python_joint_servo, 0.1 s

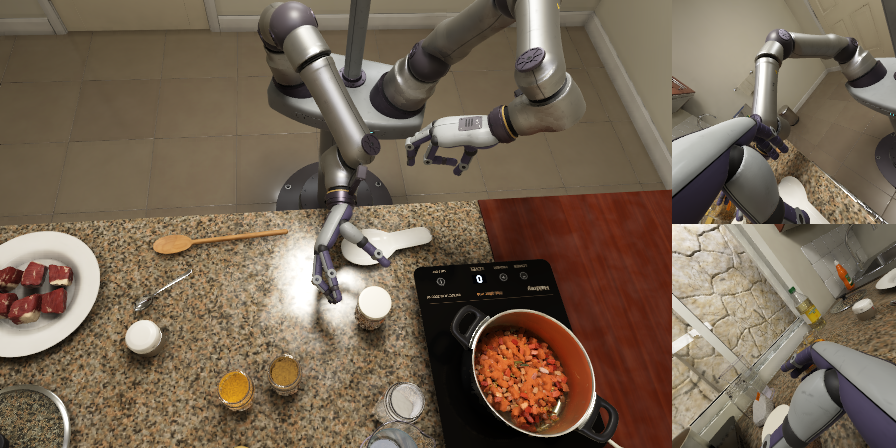R joints -36 55 75 53 -37 22, 703 143 132, 64 73 -24, 76 -65 0, 105, tips 16 -10 136, 28 112 138, 6 112 138, -17 113 134. L joints -1 18 69 23 88 -92, 455 244 209, 11 -11 -99, 0 99 -11, 80, tips 17 -3 137, 27 -100 138, 5 -100 138, -11 -30 89. Camera 1029 119 945, -47 -5 -88, -21 98 6
right.servo_j([-0.630, 0.965, 1.310, 0.917, -0.638, 0.392])
right.gripper.move(0.105)
right.move_thumb(0.016, -0.010, 0.136)
right.move_index(0.028, 0.112, 0.138)
right.move_middle(0.006, 0.112, 0.138)
right.move_ring(-0.017, 0.113, 0.134)
left.servo_j([-0.019, 0.306, 1.207, 0.409, 1.528, -1.600])
left.gripper.move(0.080)
left.move_thumb(0.017, -0.003, 0.137)
left.move_index(0.027, -0.100, 0.138)
left.move_middle(0.005, -0.100, 0.138)
left.move_ring(-0.011, -0.030, 0.089)

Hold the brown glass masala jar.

right.servo_j([-0.630, 0.965, 1.310, 0.916, -0.637, 0.394])
right.gripper.move(0.104)
right.move_thumb(0.016, -0.010, 0.137)
right.move_index(0.028, 0.111, 0.139)
right.move_middle(0.005, 0.113, 0.138)
right.move_ring(-0.018, 0.113, 0.134)
left.servo_j([-0.056, 0.432, 1.036, 0.351, 1.705, -1.620])
left.move_ring(-0.011, -0.031, 0.089)
